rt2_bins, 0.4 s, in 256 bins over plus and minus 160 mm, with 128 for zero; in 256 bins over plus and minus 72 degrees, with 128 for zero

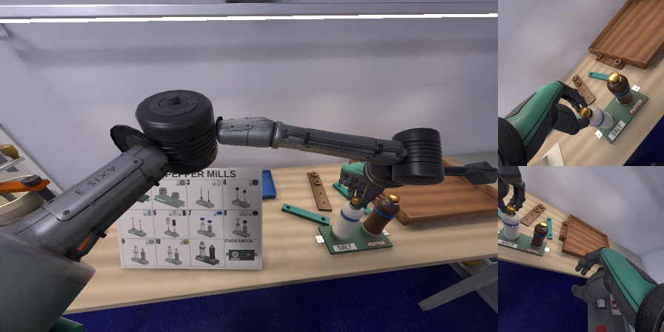R 342 -444 271, 0 0 -100, 100 -1 0, 28, tips 15 25 125, 24 68 125, 7 68 125, -10 40 66, -22 39 60. L 461 -182 182, 0 -1 -100, -100 2 0, 15, tips 15 -30 125, 24 -61 125, 6 -59 125, -10 -43 56, -22 -42 51. Base. Camera 122 19 510, 78 19 -60, 22 -98 -2

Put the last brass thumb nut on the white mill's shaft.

0 128 128 128 128 128 128 183 128 128 128 128 128 128 128 128 128 128 128 128 128 128 128 128 129 128 128 129 115 255 128 129 128 128 128 128 128 128 128 128 128 128 128 128 128 128 128 128
